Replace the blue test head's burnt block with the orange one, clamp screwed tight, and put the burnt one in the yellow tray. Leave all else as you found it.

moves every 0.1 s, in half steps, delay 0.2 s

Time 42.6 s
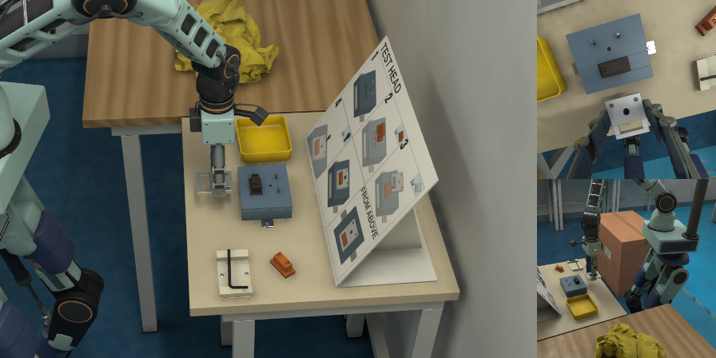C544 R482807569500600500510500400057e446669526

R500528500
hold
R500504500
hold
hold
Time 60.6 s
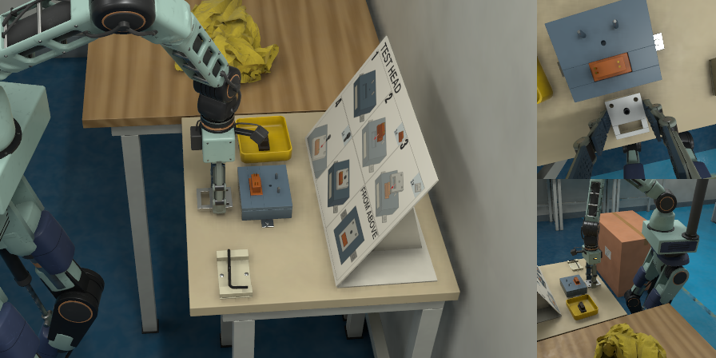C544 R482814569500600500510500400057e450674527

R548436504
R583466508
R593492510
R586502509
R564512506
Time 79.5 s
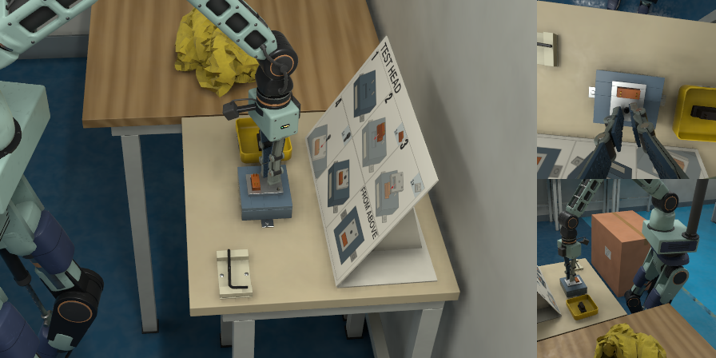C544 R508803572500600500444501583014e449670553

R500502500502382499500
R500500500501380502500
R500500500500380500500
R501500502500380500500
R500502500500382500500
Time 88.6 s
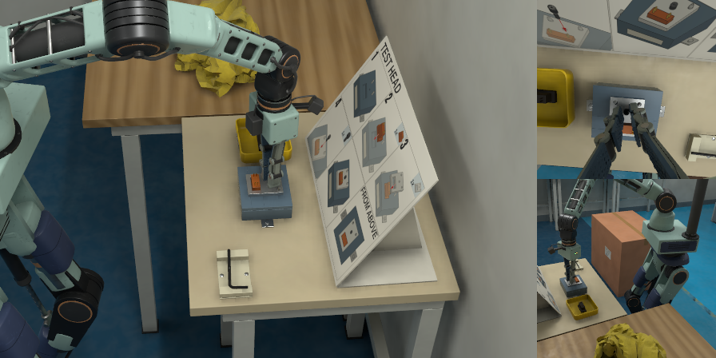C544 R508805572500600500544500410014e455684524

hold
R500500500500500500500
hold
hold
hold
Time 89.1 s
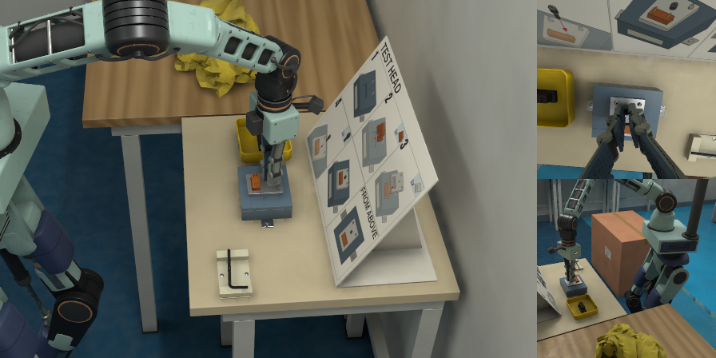C544 R508805572500600500544500410008e455684524

R498500501500508500500
R498500501500546500500
R498500501500588500500
R498500501500606500500
R498502501498608501500
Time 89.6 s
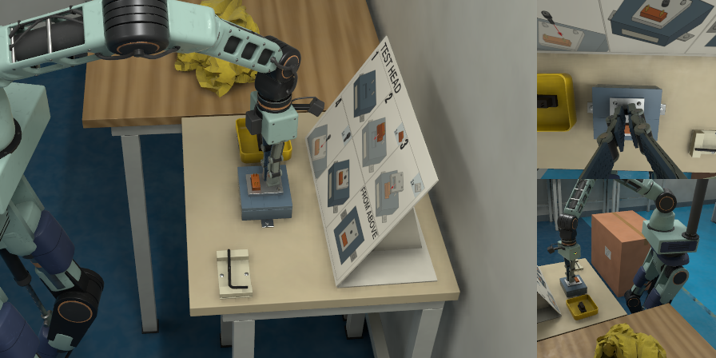C544 R508805572500600500531500405008e455683525

R498500501498610501500
R498500501498612501500
R498500501500612500500
R498500501500610500500
R498500501498610501500
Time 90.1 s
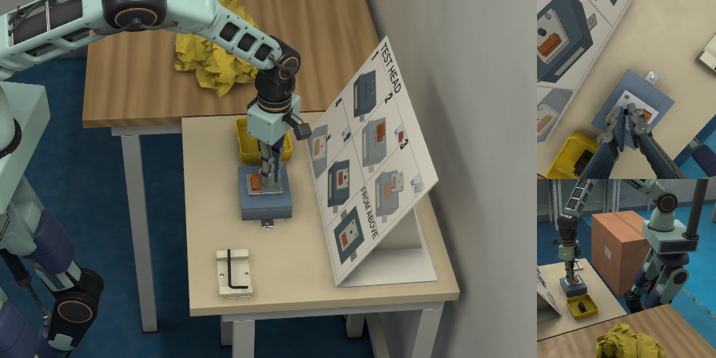C544 R508805572500600500435500424008e454678534

R498500501498612501500
R498500501498610501500
R498500501500612500500
R498500501500612500500
R498500501498610501500
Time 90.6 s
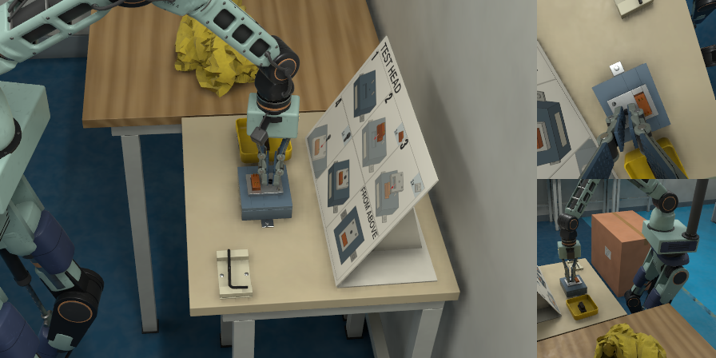C544 R508805571500600500401500517008e452673544

R498500501499612503500
R498500501500610500500
R498500501500610500500
R500500500498612501500
R500500500499610503500
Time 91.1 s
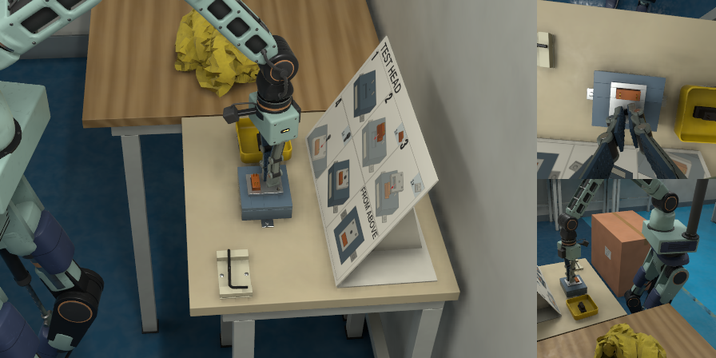C544 R508805571500600500464500593008e450671555

R500500500500612500500
R500500500500610500500
R500500500498612501500
R500500500498610501500
R500500500498610501500
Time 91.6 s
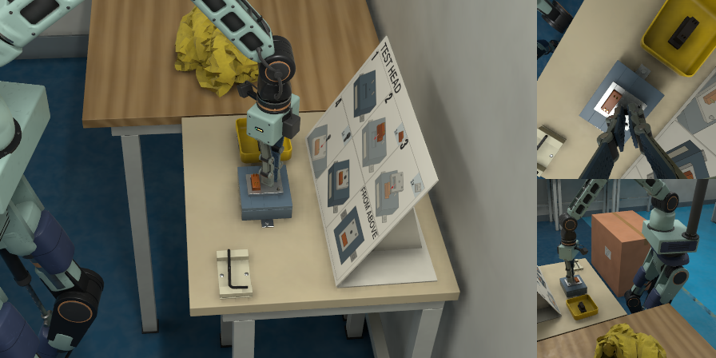C544 R508805571500600501563499578008e448671565

R500500500498610501500
R500502500498612501500
R500502500498612501500
R500502500498610501500
R500502500498610501500
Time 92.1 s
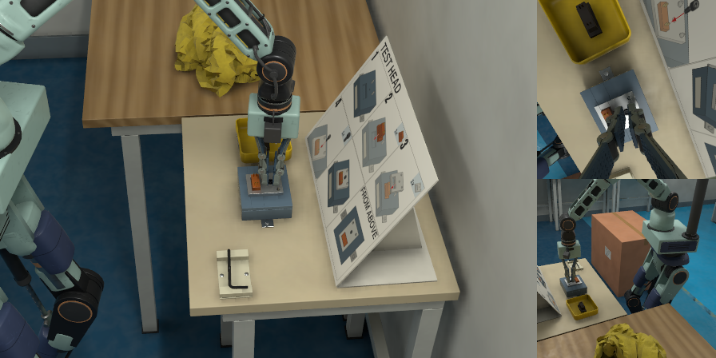C544 R508805571500600501600500495008e446673576

R500502500498606501500
R500502500498590501500
R498502501498576501500
R500502500498566501500
R500502500500564500500
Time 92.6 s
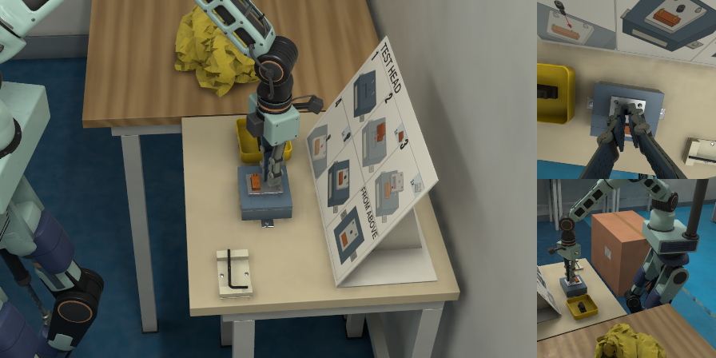C544 R508805571500600501542501409008e444677585

R500502500500564500500
R500502500500560500500
R500502500498540501500e494512520
hold
hold
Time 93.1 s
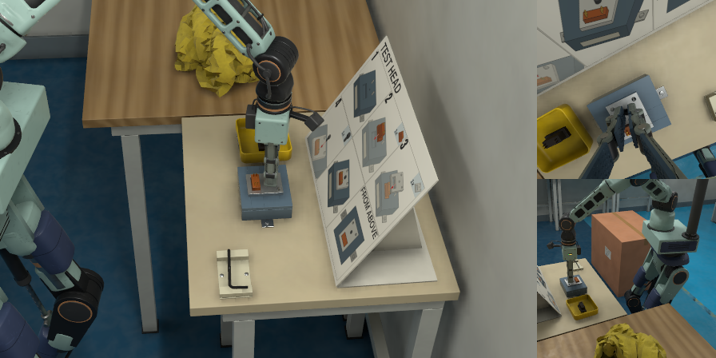C544 R508805571500600501484501401008e442680591

R500502500500500500510
R500502500500500500508
R500500500
hold
R500496500
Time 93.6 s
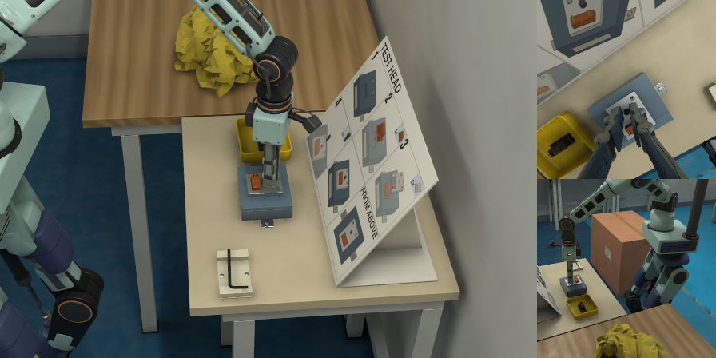C544 R508806571500600500478500402017e442681592

R498478496500494500500
R495460494501482497500
R491456486500452496500
R487466477498418492500
R483478468495400489500
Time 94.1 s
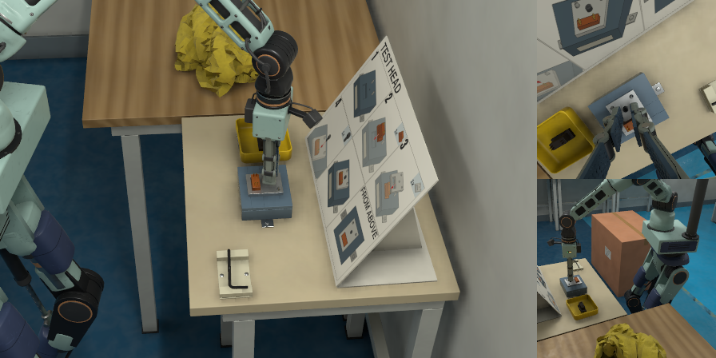C544 R508803571500600500481500402016e440677591

R478486462494392487500
R474494459490386489500
R475500456488388488500
R474502459486390489500
R474502459483388488500
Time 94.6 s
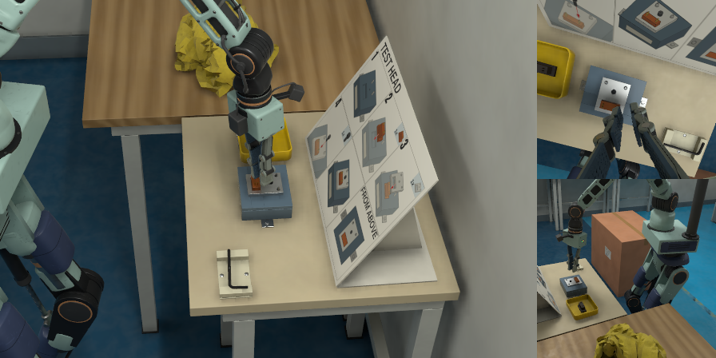C544 R503795562511599500568493427016e435663577

R474502459482390489500
R476502458480390490500
R475502456475390489500
R474502457474392488500
R474502459473390488500
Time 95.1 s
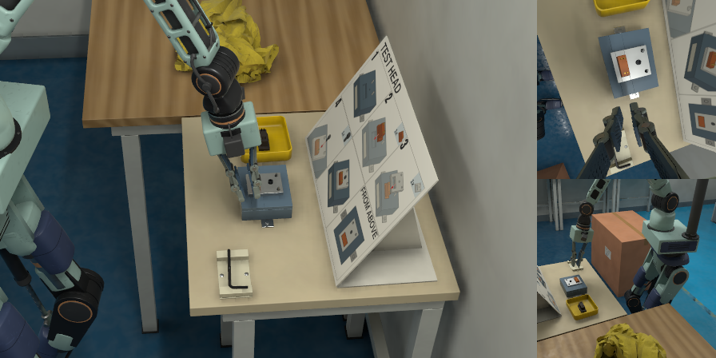C544 R496796551521598501595479524016e433654556

R475502456468392488500
R476502458465394487500
R474502457464392488500
R474502457462396489500
R474504457459396488500
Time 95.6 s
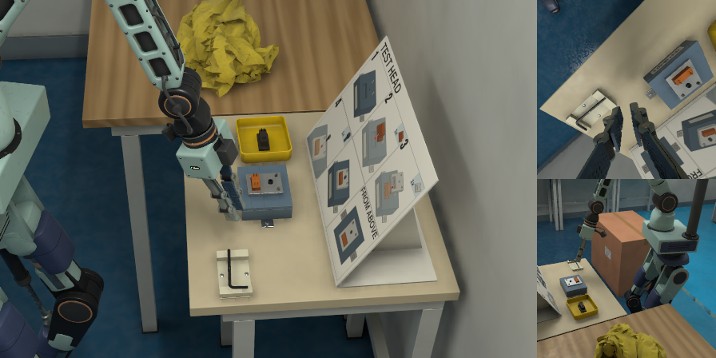C544 R489797539532595501526490596016e429651539

R476508458457396489500
R479514459456400490500
R482524466452398487500
R490532474450402488500
R498538481451410490500
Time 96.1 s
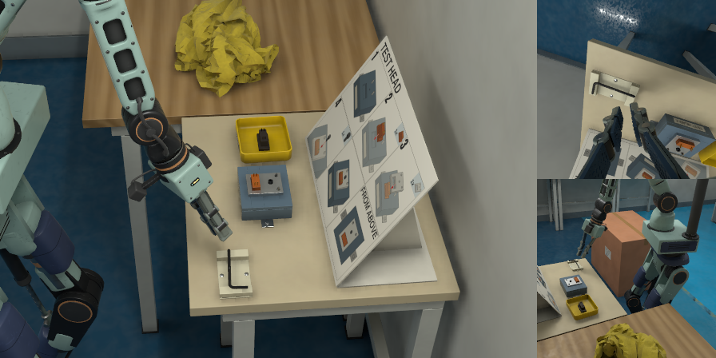C544 R483798529541591502443524578016e428651535

R502536490456424490500
R503524497475458494500
R502512499490486498500
hold
hold
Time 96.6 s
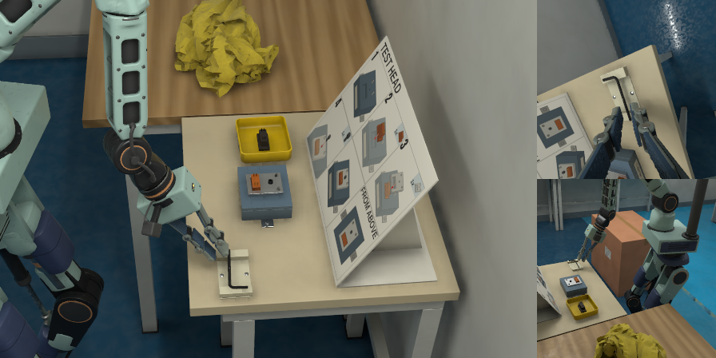C544 R482807524550587502413550498016e442662547

hold
R512518503500498500494
R525536506
R526538503
R519530502
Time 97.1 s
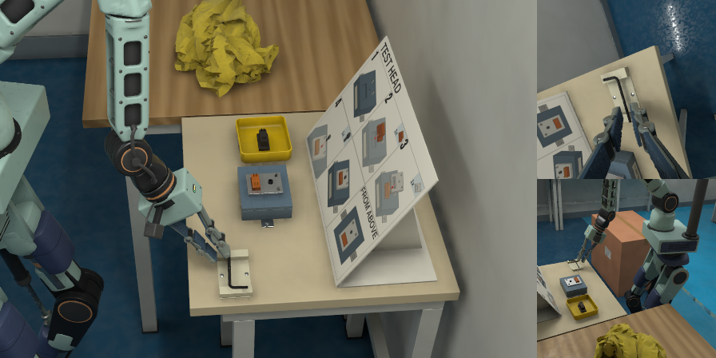C544 R483809524550587502413550496015e444664548

R509514500
hold
hold
R500502500
R500502500500500500490
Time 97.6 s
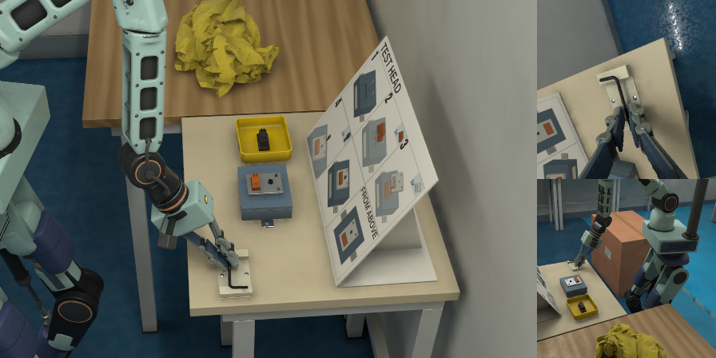C544 R487815525550587502413550496010e449670548

hold
hold
hold
hold
hold
R500496500
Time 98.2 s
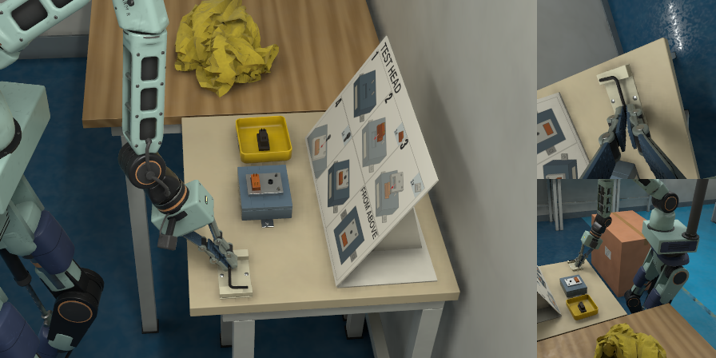C544 R487815525550587502413550496004e449670548

R500478500504502500500
R503456501510506502500
R508438503522512505500
R512426503533520509500
R515424500537524509500e416442413
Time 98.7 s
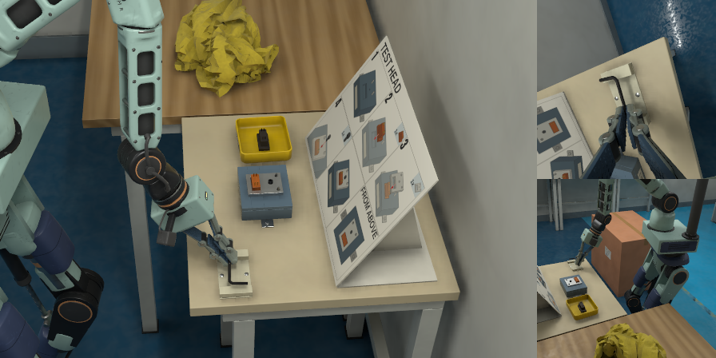C544 R487810525550587504413550499004e445665546

R521432508538524511500e430460429
R526446523537524514500e456480457
R528456531535524515500e484490494
R528460538538524515500e505498526
R538464553548532524500e528512536
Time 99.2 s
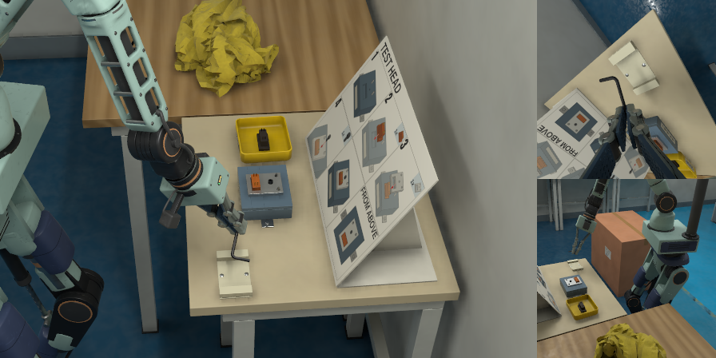C544 R492793528543587523412535532004e427652527

R548470566557538533500
R556478569560542543500
R558484568560542549500
R560494567558540555500
R561502565557538557500
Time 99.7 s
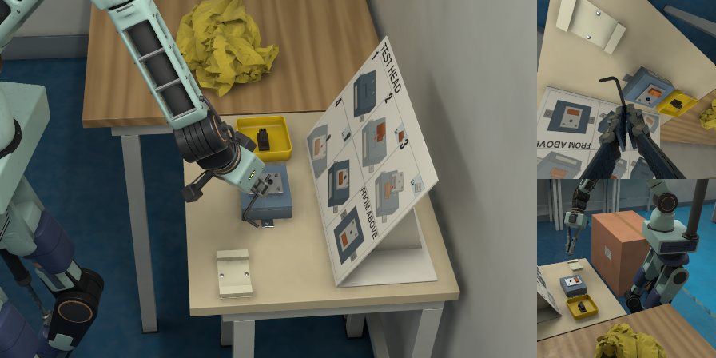C544 R503784542531581549424490564004e435656533

R556512564552536560500
R554522563546532562500
R547534560541526560500
R537542547532520551500
R522546529523514536500
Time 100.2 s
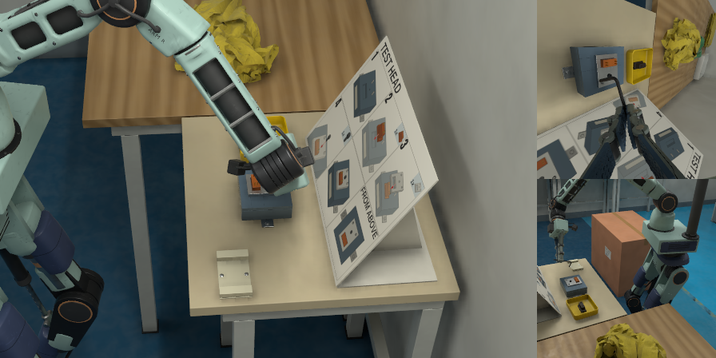C544 R518785560510562577472427562004e454679532

R510544513513508518500
R505528502
R503512501
R500504500498502501500
hold
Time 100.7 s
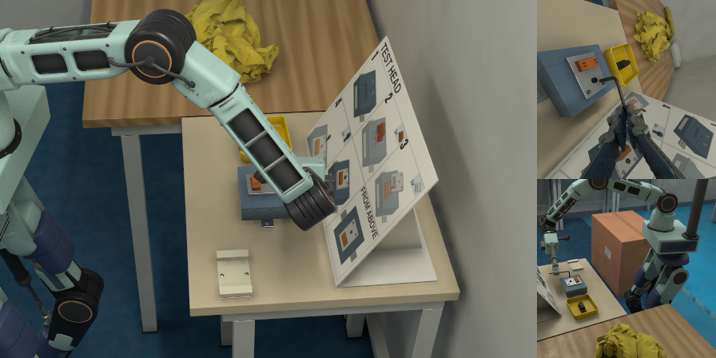C544 R523796567502549587501413549004e463700530

hold
R499506503
R496512506502500499500
R494514507
R496514506
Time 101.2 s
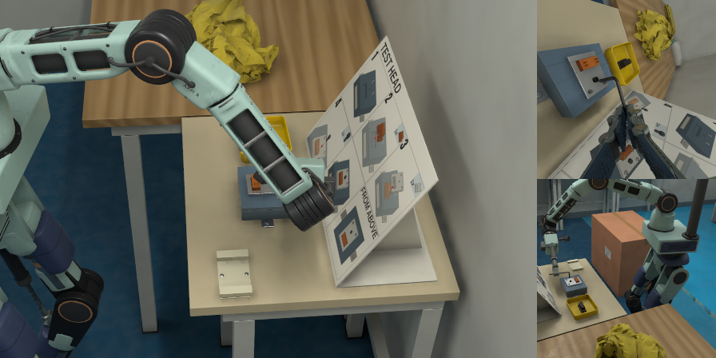C544 R523797567502550586502414550004e463700530

R497514503
R499514503
R500510500
hold
hold
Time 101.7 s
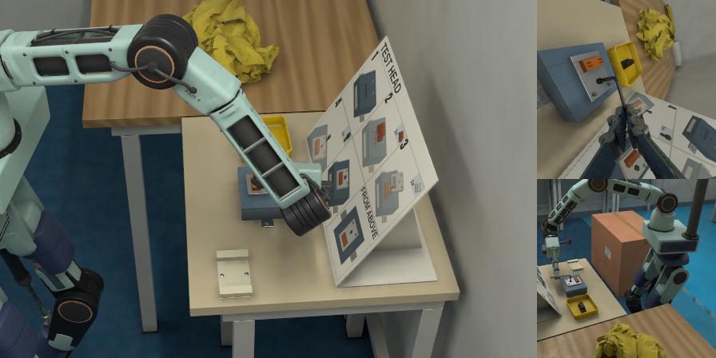C544 R522800569503549587502413549004e464702530

R498504492497512499500
R496504486497526499500
R493504481497532499500
R492504482497532499500
R492504482498532501500
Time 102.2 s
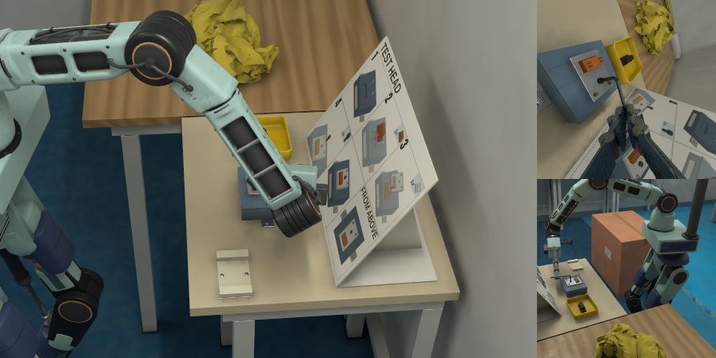C544 R522801567511549586507413549004e462699529

R489504481498530501500
R487504482499530503500
R486504480499530503500
R489504485499518503500
hold
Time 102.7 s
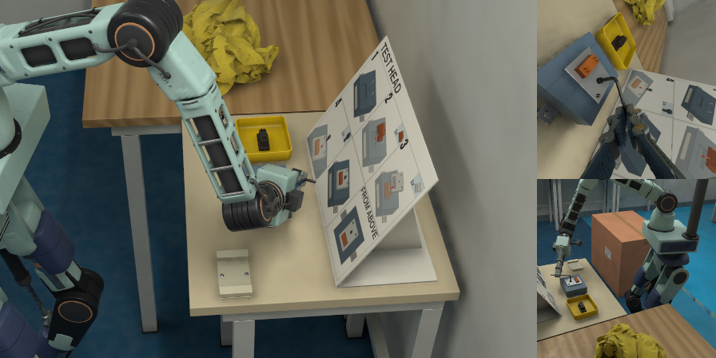C544 R520801564537549579519413545004e458688526

hold
R490504489498520501500
R484502485497540499500
R481502482496544500500
R482504484499538503500
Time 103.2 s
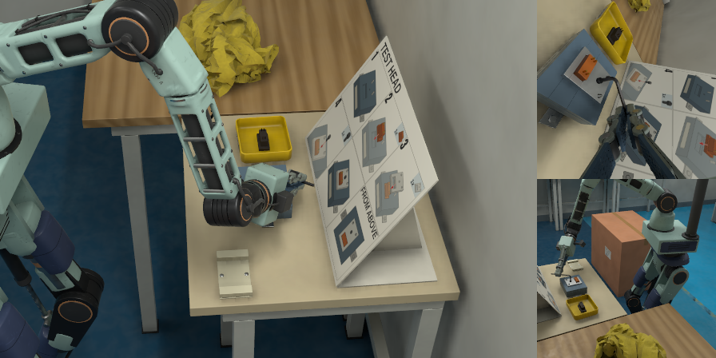C544 R519801562548549573525413542004e456685525

R481504487502534504500
R479504488503534505500
R478504490501536506500
R476504491503536505500
R476504491503534505500
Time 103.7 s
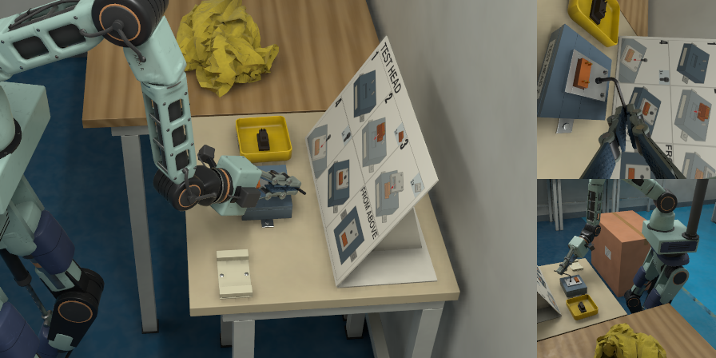C544 R516800559572548550536412532004e453680527

R475504494503532505500
R480506496503522505500
hold
hold
hold
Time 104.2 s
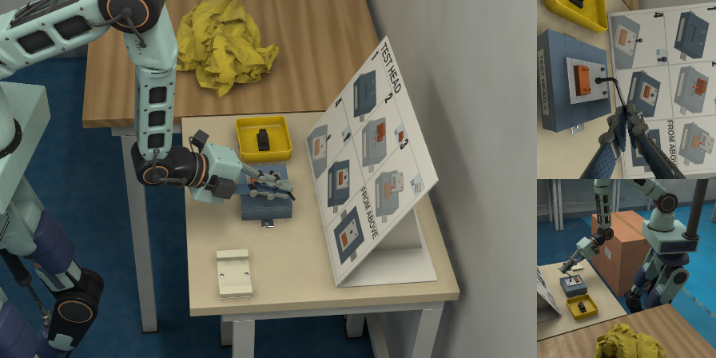C544 R512800557583548528544413521004e454679533

R498502501499492503500
R507498501494486501500
R507492501494488501500
R504484500495494498500
R503464497489494496500
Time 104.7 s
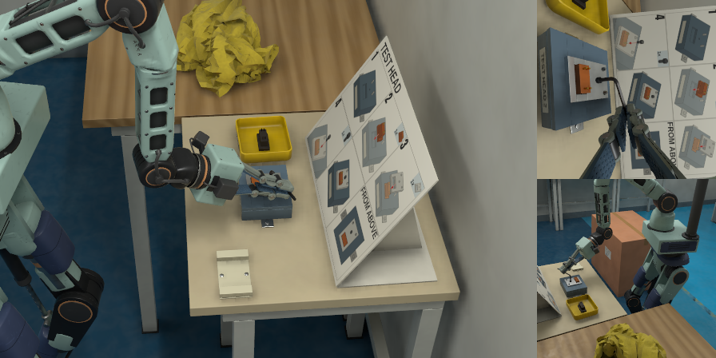C544 R513800558581549531543413524004e453678532

R502450495479488497500
R499448489457474493500
R499454478440462490500
R496466471431454490500
R491478471427450490500
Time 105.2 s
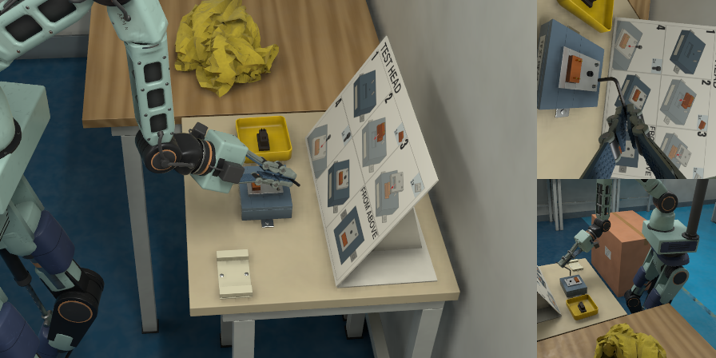C544 R513791556579553532536419546004e446667536

R486488474426446488500e475472540
R480496476430446491500
R475506474430444491500
R471512470432442492500
R464518464433438493500
